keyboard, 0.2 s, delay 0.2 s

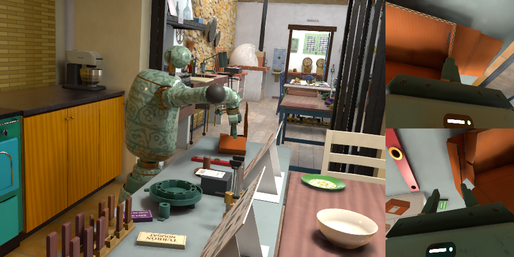R 262 448 2009, 21 97 13, 9 -15 98, 52. L 285 523 2342, 0 100 1, 7 -1 100, 0. Base. Camera 1372, 1 21 98, 100 -7 0

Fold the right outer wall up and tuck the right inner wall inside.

R> d2 f24 w22 i15 e2 l4
